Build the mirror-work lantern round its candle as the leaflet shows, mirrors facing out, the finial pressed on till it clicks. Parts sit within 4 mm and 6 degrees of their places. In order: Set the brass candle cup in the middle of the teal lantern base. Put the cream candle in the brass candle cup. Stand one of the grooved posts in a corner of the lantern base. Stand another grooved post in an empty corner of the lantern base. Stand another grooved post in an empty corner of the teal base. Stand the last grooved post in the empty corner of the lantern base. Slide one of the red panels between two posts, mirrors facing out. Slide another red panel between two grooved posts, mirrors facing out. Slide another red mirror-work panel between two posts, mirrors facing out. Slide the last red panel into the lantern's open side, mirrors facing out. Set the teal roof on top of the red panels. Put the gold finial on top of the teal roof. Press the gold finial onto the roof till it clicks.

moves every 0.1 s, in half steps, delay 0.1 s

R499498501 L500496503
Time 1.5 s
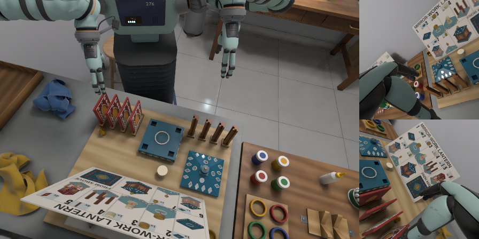C560 R444623355500600500512500401081t513490603i518589604m503590605e366583384 L535603359500600500489500599081t513510603i518411604m503411605e590586422

B500502497
R500496503 B499507490
L500498503 B498514480
B498521469
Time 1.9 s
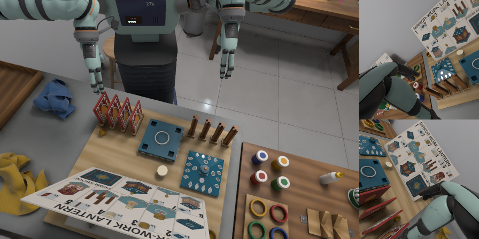C560 R442623356500600500508500400081t513490603i518589604m503590605e367583388 L534603358500600500492500600081t513510603i518411604m503411605e592586419

B498527460
B497533452
B497538444
B498543437
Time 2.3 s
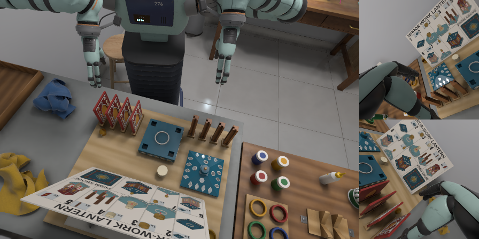C560 R441622363500600500494500400081t513490603i518589604m503590605e370583405 L531603351500600500506500600081t513510603i518411604m503411605e597586403

B497547431
B497549427
B497551424
B497553422
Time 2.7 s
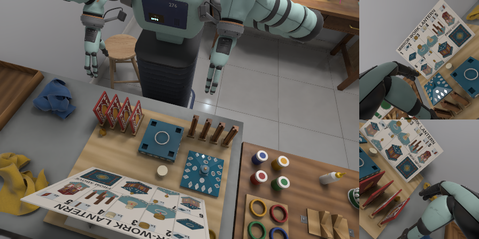C560 R439622374500600500472500404081t513490603i518589604m503590605e379583431 L525603342500600500529500596081t513510603i518411604m503411605e600586378

B497553422
B497552424
B497550427
B498548430
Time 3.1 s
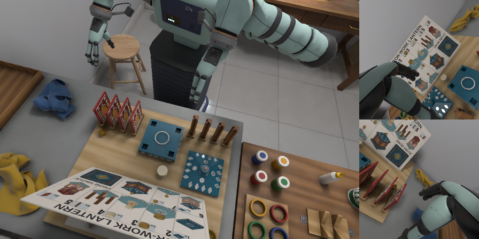C560 R440622385500600500450500413081t513490603i518589604m503590605e395583455 L516603334500600500550500586081t513510603i518411604m503411605e597586352

B498544435
B497539442
B497534449
B498529457
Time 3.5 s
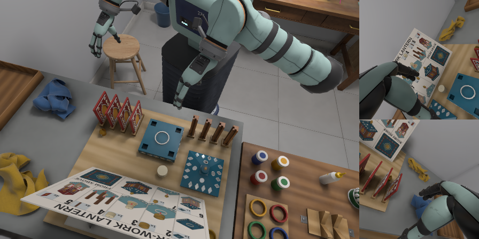C560 R443622394500600500435500424081t513490603i518589604m503590605e411583471 L508603329500600500565500576081t513510603i518411604m503411605e591586332

B498523467
B498516477
B499509487
hold
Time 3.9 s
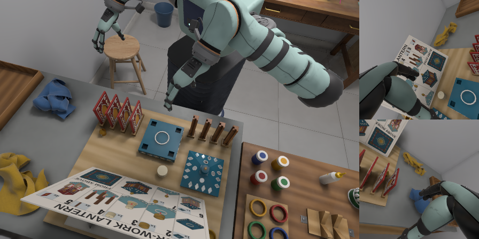C560 R445622397500600500429500429081t513490603i518589604m503590605e418583476 L504603328500600500571500570081t513510603i518411604m503411605e587586324

hold
L499496504
hold
hold
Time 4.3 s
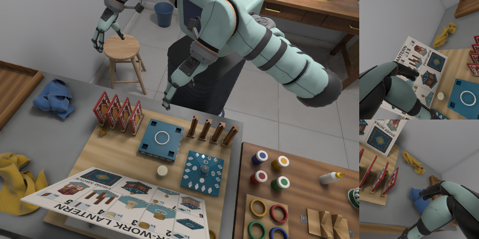C560 R444622397500600500429500429081t513490603i518589604m503590605e419583476 L504603328500600500571500570081t513510603i518411604m503411605e587586324

L511504492500498500500t500496501i500504501m500504500
L520512483500496500500t500490501i500510501m500510500
L534526469500492500500t500489501i500512501m500512500
L549538453500488500500t500488500i500511500m500512500
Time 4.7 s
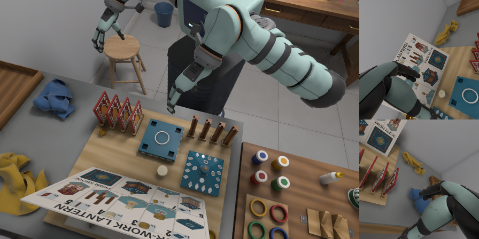C560 R444622397500600500429500429081t513490603i518589604m503590605e419583476 L508607324500600500568500573070t513502605i518421606m503419605e593588325

L559546440500486500500t500495500i500502500m500501500
L565550434500484500500t501481500i500511500m500506500
L567550434499484499500t500498500i500500499m500501500
L567550434497484500500t500485499i500509500m500507500
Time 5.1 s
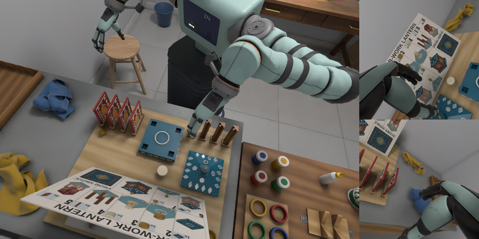C560 R444622397500600500429500429081t513490603i518589604m503590605e418583476 L522618309500600501560499580048t513488605i518430606m503426605e610588332

L565552434499482501500t499506500i500497500m500501500
L563552433500484500500
L562552432499484499500t500509500
L556552429499484499500
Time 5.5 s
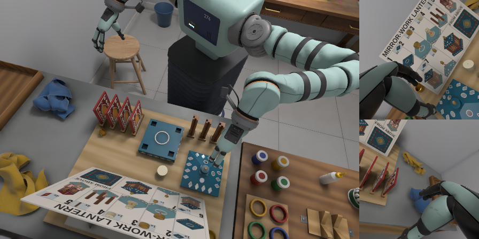C560 R444622397500600500429500429081t513490603i518589604m503590605e418583476 L536631294500600500549500587053t512493605i518427606m503427605e618583339

L548554426500486500500
L538556421499488501500
L525558417497490500500
L511558414497492500500
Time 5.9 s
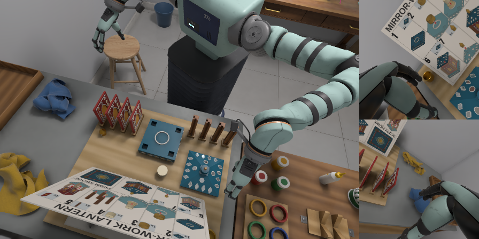C560 R444622397500600500429500429081t513490603i518589604m503590605e418583476 L545644276500600501541500591055t513495605i518427606m503427605e617588336

L493556412
L479552412
L466552416
L459552423
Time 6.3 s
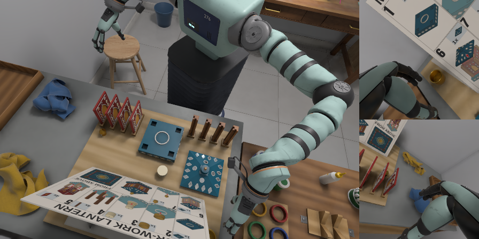C560 R444622397500600500429500429081t513490603i518589604m503590605e418583476 L542657255500600501539499592055t513495605i518427606m503427605e606605327

L450550440
L445548458
L461538480
L479526495
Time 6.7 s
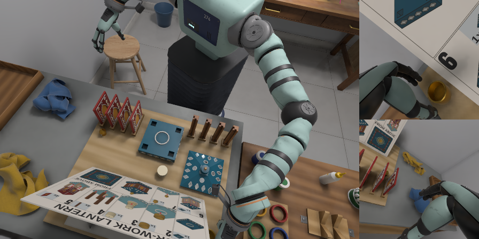C560 R444623397500600500429500429081t513490603i518589604m503590605e418583476 L533668244500600500539500592055t513495605i518427606m503427605e590616322

L490512501
L496500504
L497496506500500500500
hold
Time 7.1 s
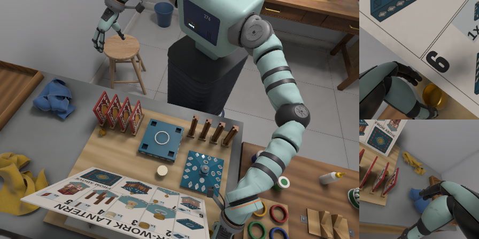C560 R444622397500600500429500429081t513490603i518589604m503590605e418583476 L532670244500600500539500592055t513495605i518427606m503427605e589617322

hold
L496500504
L496508504t500498500i500502500m500503500
L496518504t500496500i500504500m500505500
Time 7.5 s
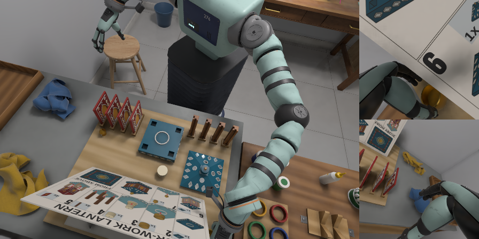C560 R444622397500600500429500429081t513490603i518589604m503590605e418583476 L531672244500600500539500592055t513494605i518427606m503427605e588618322

L496524504m500505500
L497520503t500496500i500504500m500505500
L500512503t500496500i500505500m500505500
L501504504t500496500i500505500m500505500
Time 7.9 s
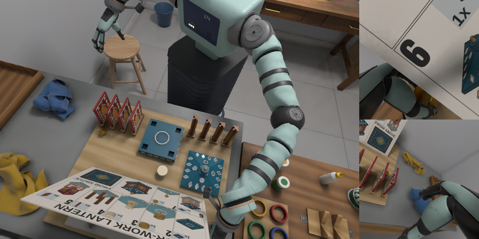C560 R444622397500600500429500429081t513490603i518589604m503590605e418583476 L531677244500600500539500592045t513490605i518432606m504434605e587621322

Lt500501500i500505500m500505500
Li500505500m500500499
Lt500496499i500502499m500501499
Lt500489499i500503499m500501499
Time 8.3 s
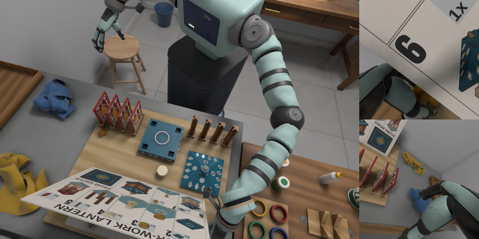C560 R444622397500600500429500429081t513490603i518589604m503590605e418583476 L531677245500600500539500592043t513491605i518436606m503435605e587621323

Lt501484498i500506499m500504499
Lt501487498
Lt501487498i499508499m500506499
L500494503
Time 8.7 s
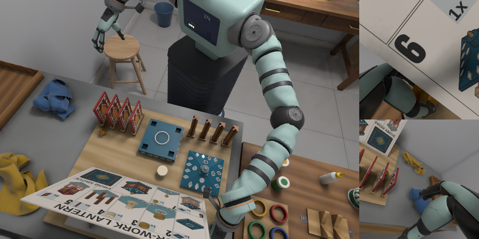C560 R444622397500600500429500429081t513490603i518589604m503590605e418583476 L531677245500600500539500592040t513488604i518436605m503435605e587621323

L501490504t500492499i499506499m500505499e496492499
Li500506499
hold
hold
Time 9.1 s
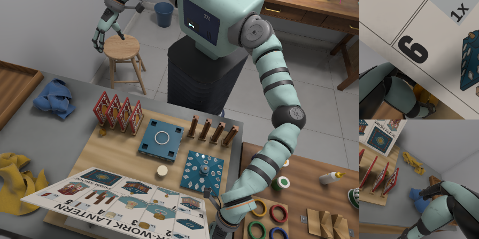C560 R444622397500600500429500429081t513490603i518589604m503590605e419583476 L531677245500600500539500592041t513489604i518436605m503436605e587620322

L499492504
L499482504
L499468504
L503444509
L508422514t500489499
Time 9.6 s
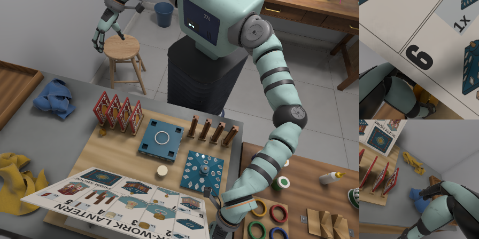C560 R444622397500600500429500429081t513490603i518589604m503590605e419583476 L530672245500600500539500592041t513489604i518436605m503436605e589616322

L516416534t500488499i500507499
L527420557t500487499m501505499
L536444577i499508499
L541472591
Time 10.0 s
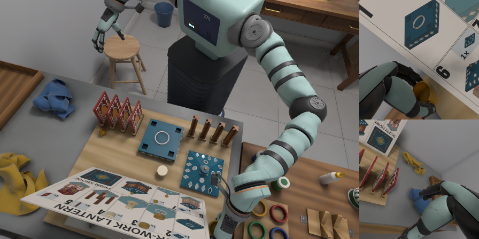C560 R444622397500600500429500429081t513490603i518589604m503590605e419583476 L535656254500600499539501592040t513489604i518436605m503436605e603605326

L535488600
L524494605
L506496606
L486498606
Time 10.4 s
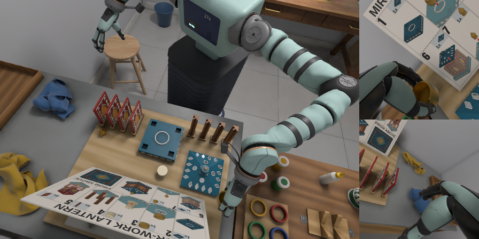C560 R444622397500600500429500429081t513490603i518589604m503590605e418583476 L541654276500600499539501592040t513489605i518436605m503436605e615593334

L465498599
L448498590
L432498582
L421496574e441546460
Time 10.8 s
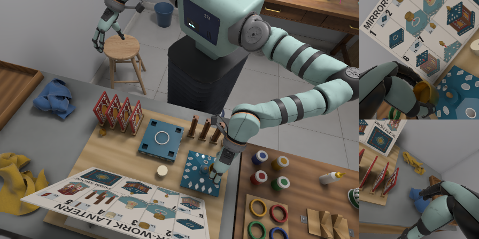C560 R444622397500600500429500429081t513490603i518589604m503590605e418583476 L532654296500600499539501592040t513489605i518436605m503436605e612596331

L418496568
L418496568
L418496568
L417498567
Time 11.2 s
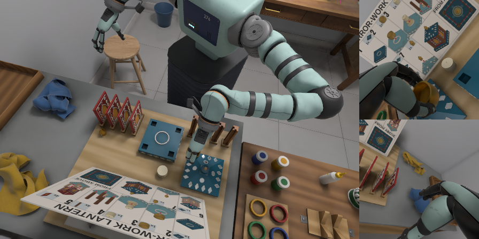C560 R444622397500600500429500429081t513490603i518589604m503590605e418583476 L514654311500600500539500592040t513489605i518436605m503436605e595606323

L417504567
L423512564
L436530554
L453544540
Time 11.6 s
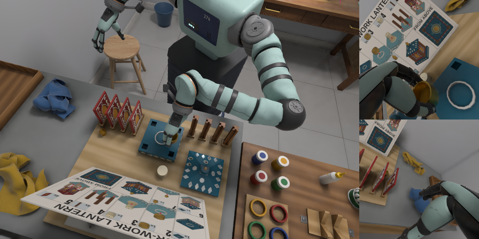C560 R444622397500600500429500429081t513490603i518589604m503590605e418583476 L496657325500600500539500592040t513489605i518436605m503436605e574614320

L474540522
L494528508
L501512504
hold
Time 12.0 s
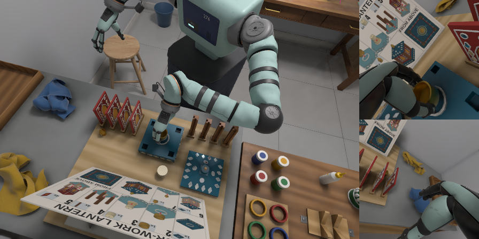C560 R444622397500600500429500429081t513490603i518589604m503590605e418583476 L491665329500600500539500592040t513489605i518436605m503436605e569619321

hold
hold
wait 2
L503498500
hold
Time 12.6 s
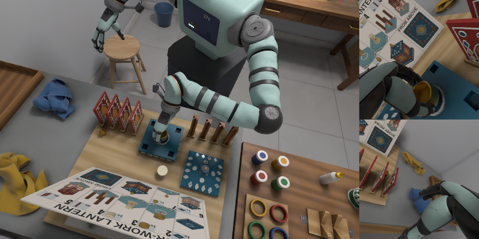C560 R444622397500600500429500429081t513490603i518589604m503590605e418583476 L490665329500600500539500592040t513489605i518436605m503436605e569619321

L503496500
hold
hold
hold
L503502503
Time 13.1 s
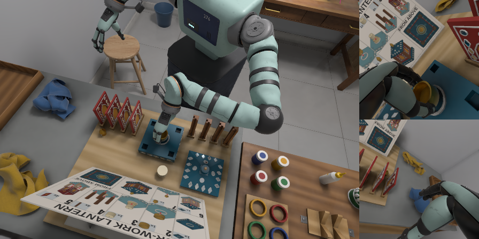C560 R444622397500600500429500429081t513490603i518589604m503590605e418583476 L491665328500600500539500592040t513489605i518436605m503436605e570619321

L503506506
L501506504
L501506501
L501504501
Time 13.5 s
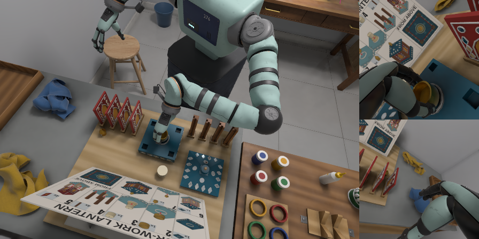C560 R444622397500600500429500429081t513490603i518589604m503590605e418583476 L491667329500600500539500592040t513489605i518436605m503436605e570620321

L503504503
L503504503
L501504501
L501502501
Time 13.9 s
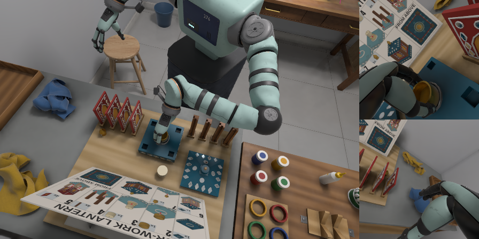C560 R444622397500600500429500429081t513490603i518589604m503590605e418583476 L491669329500600500539500592040t513489605i518436605m503436605e570621322

L500500503
hold
hold
Lt501490499i500506499m500505499
Lt500497500i500502500m500502500
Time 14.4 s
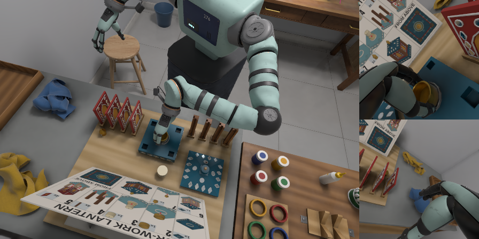C560 R444622397500600500429500429081t513490603i518589604m503590605e418583476 L491669328500600500539500592040t512488605i518436605m503435605e570621322

Lt500501500i500499500m500499500
Lt500501500i500499500m500499500
Lt500502500i500498500m500498500
Lt500503500i500498500m500498500
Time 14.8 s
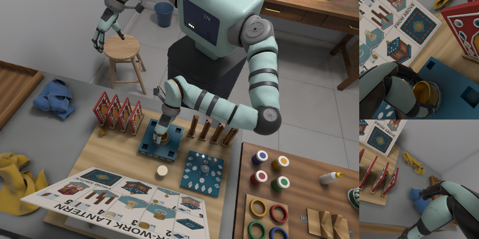C560 R444622397500600500429500429081t513490603i518589604m503590605e418583476 L491669329500600500539500592044t512490605i518434605m503433605e570621322

Lt500504500i500495500m500496500
Lt501502500
hold
hold
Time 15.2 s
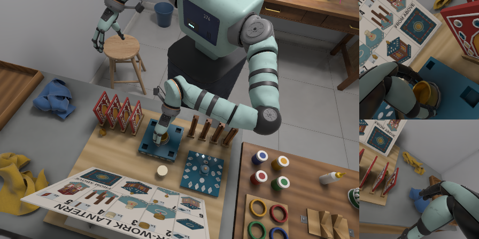C560 R444622397500600500429500429081t513490603i518589604m503590605e418583476 L491669329500600500539500592051t513493605i518429605m503429605e570621322

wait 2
L501486501
L503472500
L503458494500504500500
L502452482500510500500
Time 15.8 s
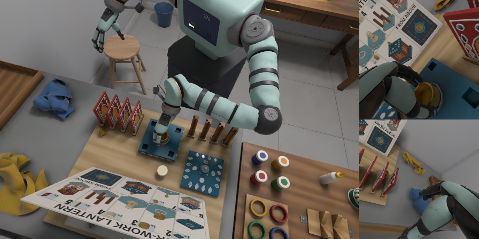C560 R444622397500600500429500429081t513490603i518589604m503590605e418583476 L491666328500600500540500592051t513493605i518429605m503429605e570618321

L502468456500522500500
L505488431500534500500t500497500i500502500m500502500
L508504411500546500500t500496500m500501500
L508512403500552500500t500498500m500502500
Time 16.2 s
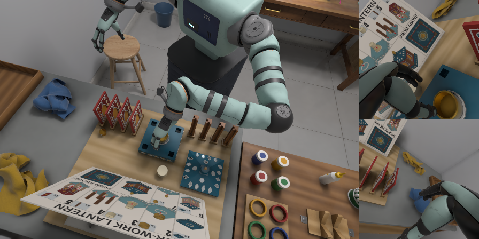C560 R444622397500600500429500429081t513490603i518589604m503590605e418583476 L491661317501600501558499582049t513492605i518430605m503430605e581617321

L508520411499552501500t500497500i500502500
L507528427500548503500t500500499i500501500
L504526452499534504500t500500499
L502522479497522503500t500501500
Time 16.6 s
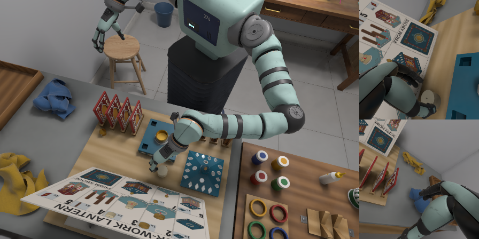C560 R444622397500600500429500429081t513490603i518589604m503590605e418583476 L493666298501600501583499555045t513489604i518432605m503431605e586619322

L501512496
hold
hold
L501496501500500500500
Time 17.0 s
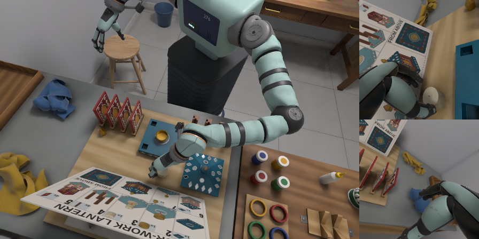C560 R444622397500600500429500429081t513490603i518589604m503590605e418583476 L493669297500600500587500549046t513490604i518432605m503431605e586620322

hold
hold
L500508503t500497500i500503500m500503500
L500520503t500495500i500505500m500505500
